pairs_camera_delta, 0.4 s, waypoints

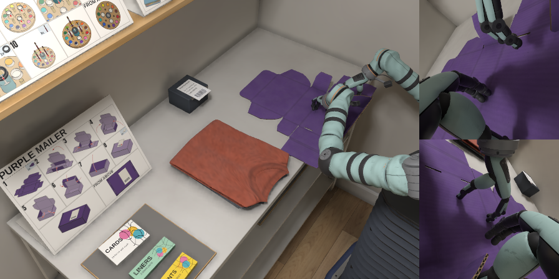R 539 -160 1658, -6 69 72, -100 0 -9, 56, tips 12 4 104, 18 73 105, 3 73 105. L 432 -97 1650, 0 68 73, 30 70 -65, 70, tips 13 2 105, 18 -81 106, 3 -80 105. Base. Camera 1140, 0 -69 -72

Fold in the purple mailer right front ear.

R: position x=+2 y=-1 z=+3 rotation rx=+0.0 ry=+0.0 rz=+0.0 grip=-2 thumb thumb_x=+1 thumb_y=+2 thumb_z=+0 index index_x=+0 index_y=+0 index_z=+0 middle middle_x=+0 middle_y=+0 middle_z=+0 | L: position x=+0 y=+8 z=+7 rotation rx=-0.6 ry=+0.4 rz=+0.0 grip=+6 thumb thumb_x=-1 thumb_y=+3 thumb_z=-1 middle middle_x=+1 middle_y=-6 middle_z=+1 | base forward=+0 left=+0 turn_left=+0.0
